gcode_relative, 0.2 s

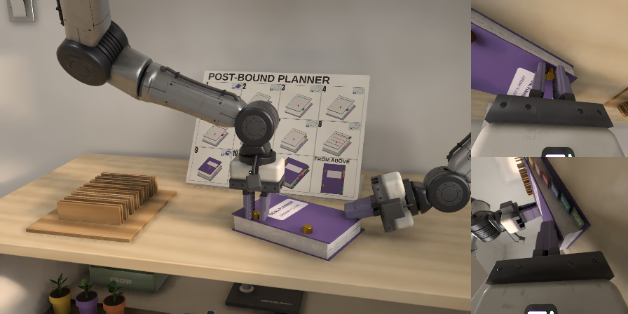R 146 -221 807, 44 84 -32, -15 -29 -95, 0. L 194 -47 809, 1 0 -100, 52 85 0, 17. Base. Camera -636 216 1184, 92 -25 -29, -26 -96 -1

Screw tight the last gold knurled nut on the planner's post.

T2 G91 G1 X0.4 Y-0.1 Z0.0 A0.0 B0.2 C-23.0 S0.5
